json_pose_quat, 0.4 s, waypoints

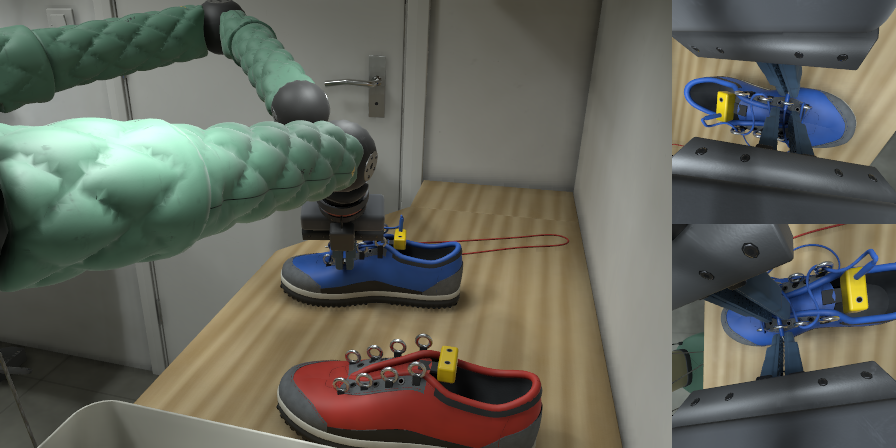R 750 167 83, -5 44 -90, 99 10 0, 4. L 742 209 97, 33 -21 -92, -94 -1 -34, 14. Base. Camera 862 -610 467, -15 91 -38, 99 15 -1
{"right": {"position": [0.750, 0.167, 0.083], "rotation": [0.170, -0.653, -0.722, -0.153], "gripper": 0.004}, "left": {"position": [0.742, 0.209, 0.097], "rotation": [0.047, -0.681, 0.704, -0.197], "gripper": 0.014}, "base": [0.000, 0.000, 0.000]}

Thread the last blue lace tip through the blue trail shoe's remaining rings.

{"right": {"position": [0.749, 0.157, 0.086], "rotation": [0.109, -0.683, -0.715, -0.104], "gripper": 0.000}, "left": {"position": [0.734, 0.229, 0.114], "gripper": 0.035}, "base": [0.000, 0.000, -0.001]}
